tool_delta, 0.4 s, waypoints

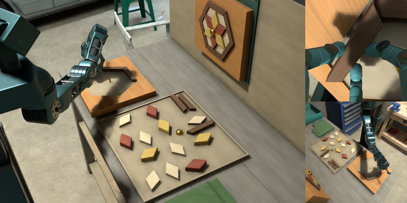R -358 1025 1577, -1 100 1, 87 1 -50, 29, tips 0 -25 152, 19 11 151, -19 11 151. Base. Camera 1098, -4 62 78, 100 6 0

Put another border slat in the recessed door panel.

R500501502500500500485t500508497i500495499m500495499
